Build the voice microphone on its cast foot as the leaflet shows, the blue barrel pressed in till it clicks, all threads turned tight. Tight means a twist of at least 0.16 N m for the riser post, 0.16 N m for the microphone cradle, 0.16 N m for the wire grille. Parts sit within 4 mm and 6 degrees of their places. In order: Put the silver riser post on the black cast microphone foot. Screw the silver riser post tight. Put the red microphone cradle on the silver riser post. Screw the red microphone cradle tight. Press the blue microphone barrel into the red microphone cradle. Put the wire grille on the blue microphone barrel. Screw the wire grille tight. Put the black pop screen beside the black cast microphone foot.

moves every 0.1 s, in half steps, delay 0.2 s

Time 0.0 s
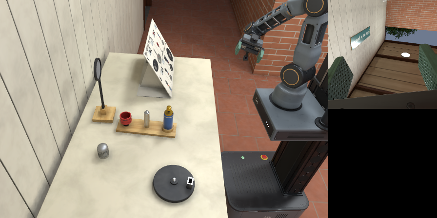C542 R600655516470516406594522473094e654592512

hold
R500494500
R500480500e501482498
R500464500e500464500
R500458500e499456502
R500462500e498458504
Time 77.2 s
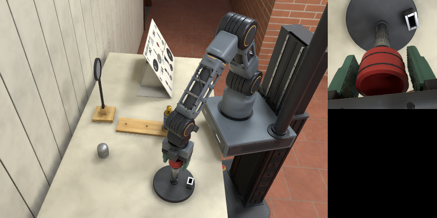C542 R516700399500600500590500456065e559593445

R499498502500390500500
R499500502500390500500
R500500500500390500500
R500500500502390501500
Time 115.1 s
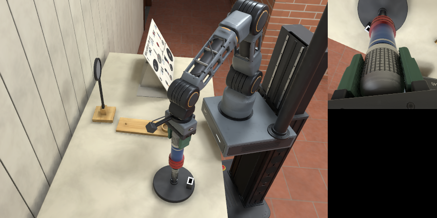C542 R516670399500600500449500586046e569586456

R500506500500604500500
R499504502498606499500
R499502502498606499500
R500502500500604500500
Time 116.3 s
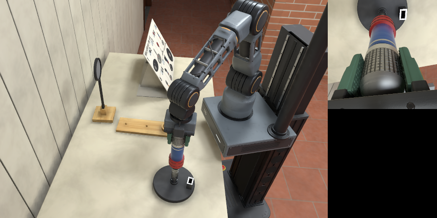C542 R516670399500600500597500474046e569586456

hold
hold
R500496500500500500511
hold
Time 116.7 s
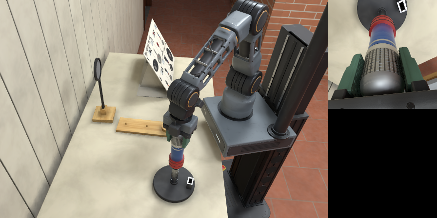C542 R516670399500600500586500449046e569586456

hold
hold
hold
hold
R499500502500492500500
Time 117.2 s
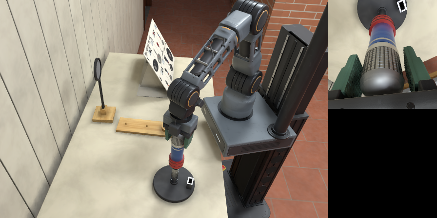C542 R516669399500600500586500449057e569586456

R499500502500452500500
R500500500500412500500
R500500500500394500500
R500500500499390502500
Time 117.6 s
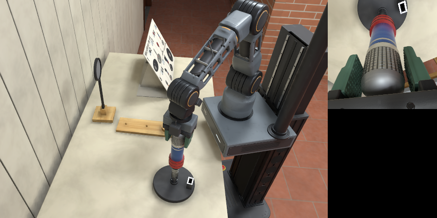C542 R516669400500600500593500463057e569586456

R500500500499388502500
R502500501500388500500
R500500500500390500500
R500500500500390500500
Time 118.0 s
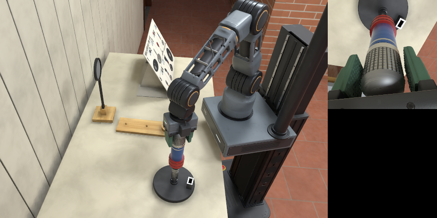C542 R516669399500600500590500543057e569586457

R500500500500390500500
R500500500500390500500
R500500500500390500500
R499500502499390502500
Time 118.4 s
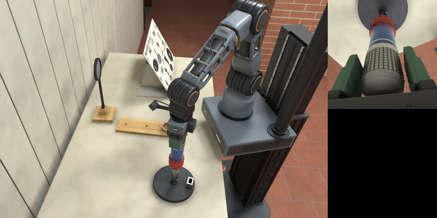C542 R516669399500600500529500596057e569586456

R500500500499390502500
R500500500502390501500
R500500500502388501500
R500500500500390500500
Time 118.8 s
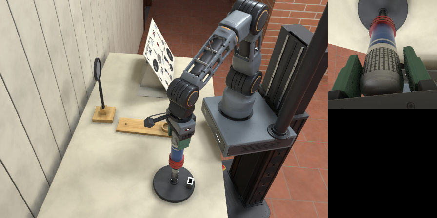C542 R516669400500600500449500586057e569586457

R500500500500390500500
R500500500500390500500
R500500500499390502500
R500498500499390502500
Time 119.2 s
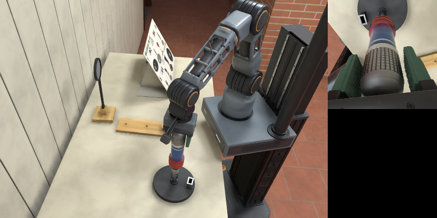C542 R516669399500600500402500519057e569586456

R499498502500388500500
R500500500500388500500
R500502500500390500500
R502500501499390502500
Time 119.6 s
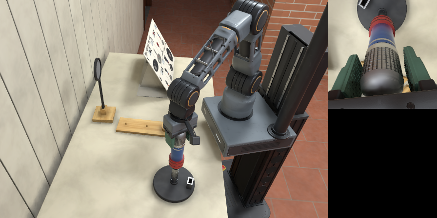C542 R516669399500600500420500440057e569586456

R500500500499390502500
R500500500500390500500
R500500500502390501500
R500500500499398502500
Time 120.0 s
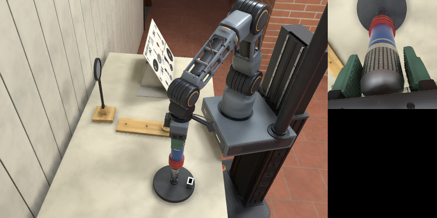C542 R516669400500600500491500400057e569586457

R500500500499436502500
R499500502500476500500
hold
R500500500500502500460
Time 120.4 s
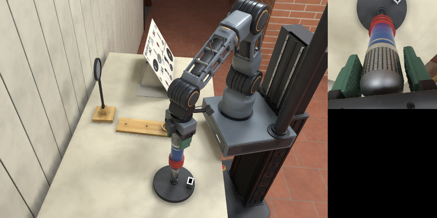C542 R516669399500600500556500417057e569586457

R500500500500502500460
R500500500500500500460
hold
hold
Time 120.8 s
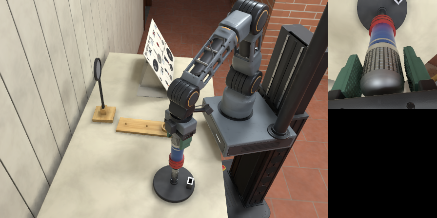C542 R516669400500600500558500418057e569586456

R500498500500500500460
R500500500500500500490
R500500500500500500490
R500500500500508500490
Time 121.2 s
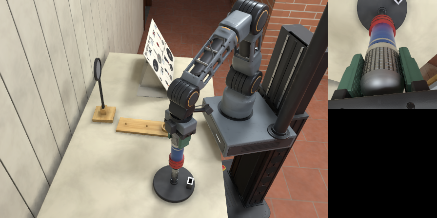C542 R516669399500600500558500419045e569586456

R500500500500546500500
R500500500500588500500
R500500500500608500500
R500500500500610500500
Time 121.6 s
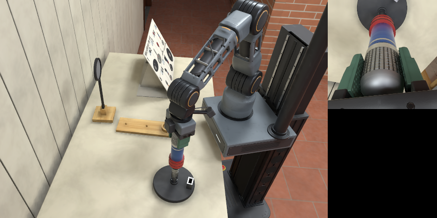C542 R516669399500600500537500407045e569586456

R500500500498610499500
R500500500498610499500
R500500500500610500500
R500500500500610500500
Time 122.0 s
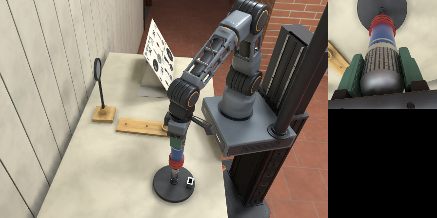C542 R516669400500600500456500410045e569586456

R500500500498610499500
R500500500498612499500
R498500499500612500500
R498500499500610500500
